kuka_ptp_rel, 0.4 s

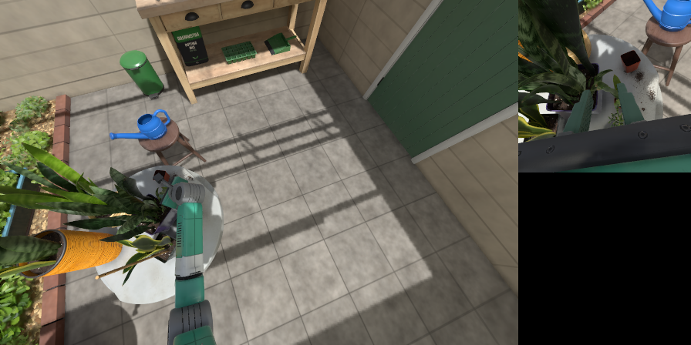R joints 92 -26 -102 87 22 -74 108, 421 400 834, 18 74 -65, 97 -23 0, 36. Torso joints 319. Camera 256 3 1527, 36 2 -93, 5 -100 0

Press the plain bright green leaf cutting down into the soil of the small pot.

PTP_REL {A1 -13.38, A2 1.26, A3 7.64, A4 7.03, A5 -7.98, A6 6.13, A7 14.45}
GRIP(22.7)
